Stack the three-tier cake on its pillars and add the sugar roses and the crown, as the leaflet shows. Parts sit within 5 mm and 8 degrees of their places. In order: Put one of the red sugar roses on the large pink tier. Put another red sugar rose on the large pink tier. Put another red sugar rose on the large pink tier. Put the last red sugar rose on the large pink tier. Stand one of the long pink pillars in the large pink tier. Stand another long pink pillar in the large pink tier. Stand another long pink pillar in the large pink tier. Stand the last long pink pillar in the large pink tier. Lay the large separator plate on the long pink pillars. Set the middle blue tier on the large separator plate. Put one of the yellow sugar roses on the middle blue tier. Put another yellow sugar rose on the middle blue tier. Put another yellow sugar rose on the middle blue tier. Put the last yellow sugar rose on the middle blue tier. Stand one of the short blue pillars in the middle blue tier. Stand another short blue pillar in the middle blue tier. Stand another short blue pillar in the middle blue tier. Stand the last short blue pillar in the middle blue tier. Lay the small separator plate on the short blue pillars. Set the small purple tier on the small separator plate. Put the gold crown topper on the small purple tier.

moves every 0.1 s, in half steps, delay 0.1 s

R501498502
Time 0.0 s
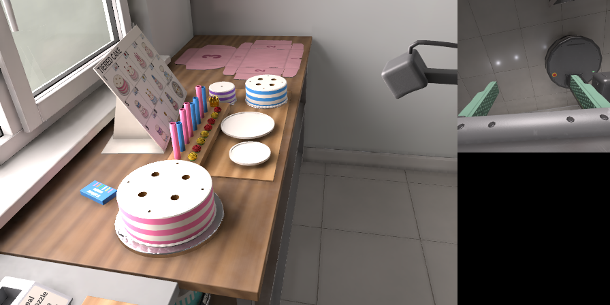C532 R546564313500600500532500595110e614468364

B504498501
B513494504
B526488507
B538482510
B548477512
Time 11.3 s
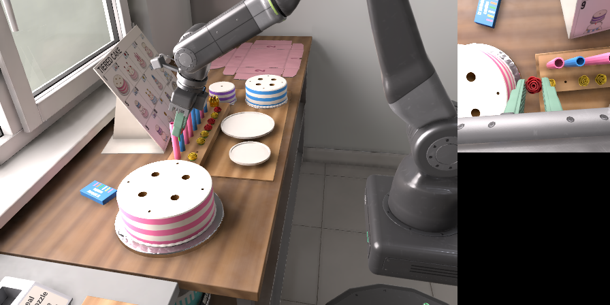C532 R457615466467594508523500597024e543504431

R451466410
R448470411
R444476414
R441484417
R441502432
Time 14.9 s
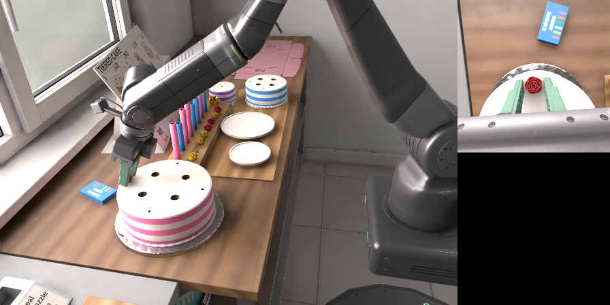C532 R433625434467594508523500597030e525515416

hold
R502478499
R504458501
R520444511
R536442525
R553458547
R561478570
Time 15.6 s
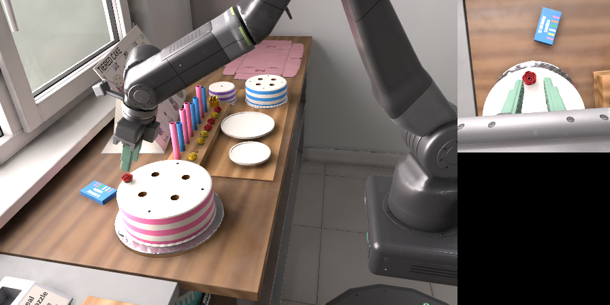C532 R438614437466594508523500597030e535508418

R563494584
R563500588
R559504589
R555506590
R553510593
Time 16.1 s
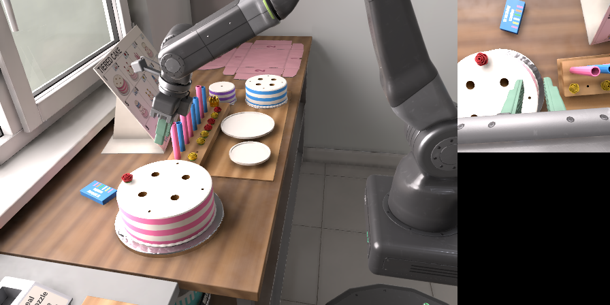C532 R452613458466594508523500597030e542504426

R552512593
R548512595
R545512593
R542514596
R540516597
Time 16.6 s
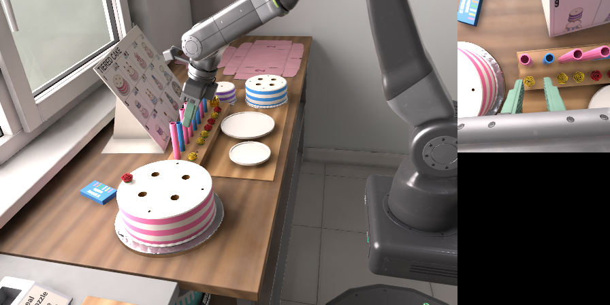C532 R465616483467594507523500597030e545504437

R536520596
R531526595
R521534590
R511544576
R501548548
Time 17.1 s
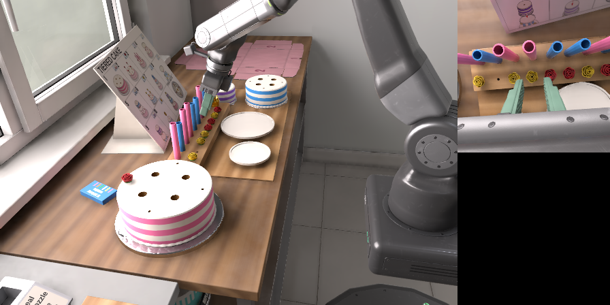C532 R473623509467594507523500597030e543510452

R497542520
R499524502
hold
hold
hold
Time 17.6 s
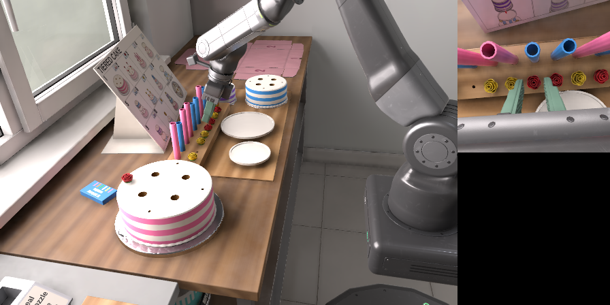C532 R473632516467594508523500597030e539515458

hold
hold
hold
R501498496
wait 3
R500512500
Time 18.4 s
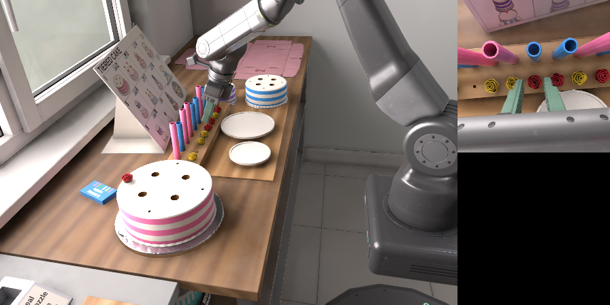C532 R473632515467594508523500597030e539515458

R500524500
R499532498
R501532498
R501524498
R502514499
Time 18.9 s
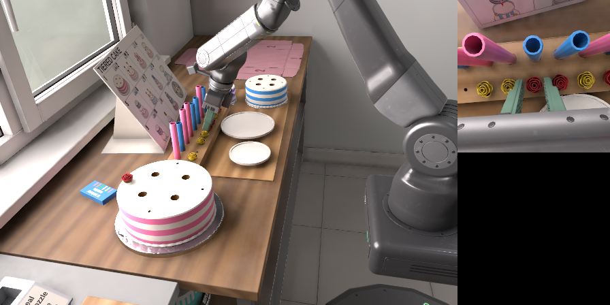C532 R473639515467594508523500597030e536518460

R501504498
R501500498
hold
hold
R502498499500500500492
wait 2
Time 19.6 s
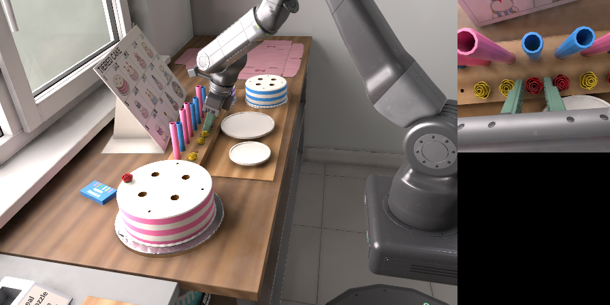C532 R473641516467594508523500597030e535519461

hold
R501498498500500500497
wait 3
R501478498
R501458498
R500438492
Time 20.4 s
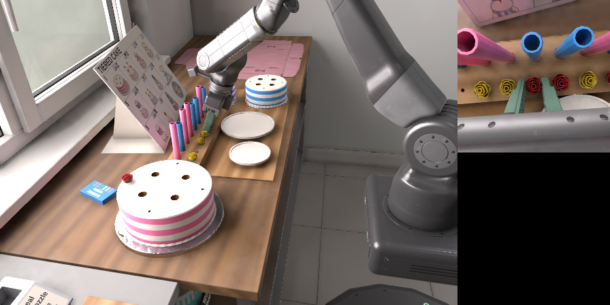C532 R473638516467594508523500597023e537517460

R496432480
R491434453
R484446423
R479458404
R478468400
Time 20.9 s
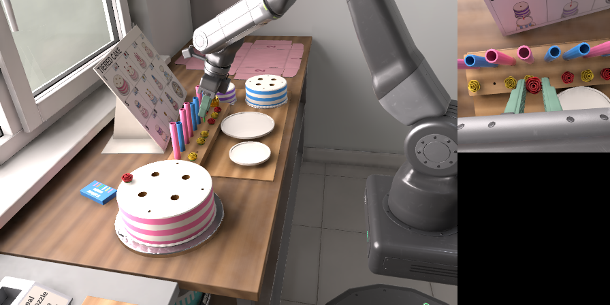C532 R470622503467594508523500597023e543508447

R479474398
R479478398
R479478398
R479478396
R479480396
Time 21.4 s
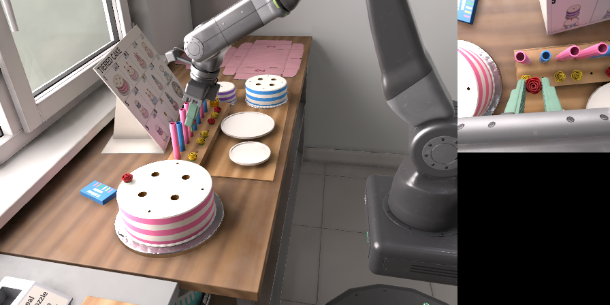C532 R465616479467594508523500597023e546504435

R479482396
R479484398
R479484398
R479484398
R479486396
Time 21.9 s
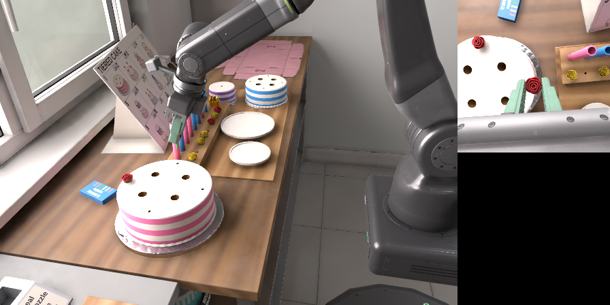C532 R458612451467594508523500597023e548501423

R477486396
R479488398
R479492398
R479498398
R481512412
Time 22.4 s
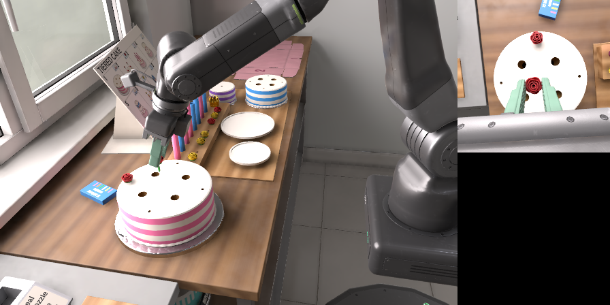C532 R452609420467594508523500597023e547502410

R486524429
R492536459
R498540484
R501528498
R502508501
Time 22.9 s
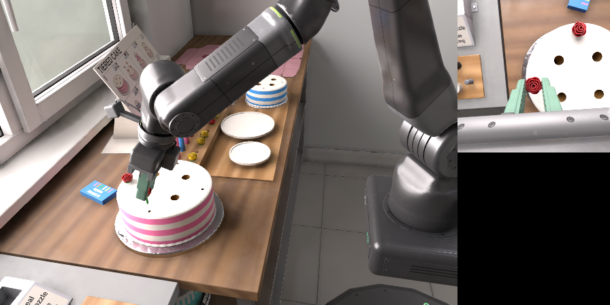C532 R449616407467594508523500597023e541505405

hold
hold
hold
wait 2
R503498503
hold
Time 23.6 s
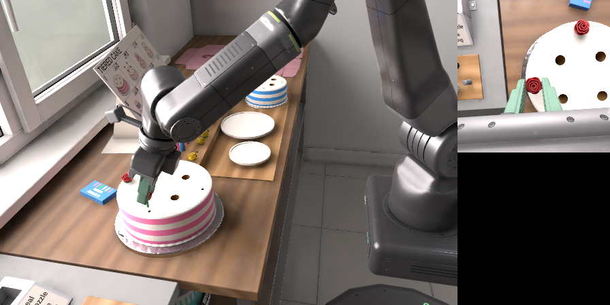C532 R449618407467594508523500597023e541506405

hold
hold
R502504501
R502510501
R502516501
R502520501
